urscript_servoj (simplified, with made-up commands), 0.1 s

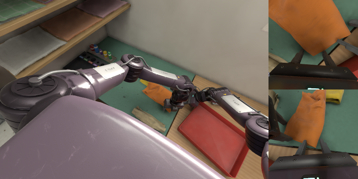R joints 68 6 -128 31 -24 49 -138, 581 -49 23, -12 57 -81, 98 20 0, 46. L joints 64 3 -99 58 -67 -16 -4, 469 -13 20, -1 -1 -100, 54 -84 0, 66. Torso joints 851. Base. Head 35 59. Camera 113 38 746, 41 29 -86, 57 -82 0
right: servoj([1.1948, 0.1102, -2.2313, 0.5335, -0.4225, 0.8585, -2.4134])
right: rq_move(148)
left: servoj([1.1098, 0.0532, -1.7275, 1.0085, -1.1649, -0.2814, -0.0744])
left: rq_move(101)
set_torso([0.851])
set_base([0.000, 0.000, 0.0000])
set_head([0.6076, 1.0366])

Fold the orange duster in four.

right: servoj([1.1615, 0.0732, -2.2499, 0.4586, -0.4024, 0.8875, -2.4040])
left: servoj([1.0975, 0.0415, -1.7363, 0.9790, -1.1464, -0.2781, -0.0908])
set_base([0.000, 0.000, 0.0002])
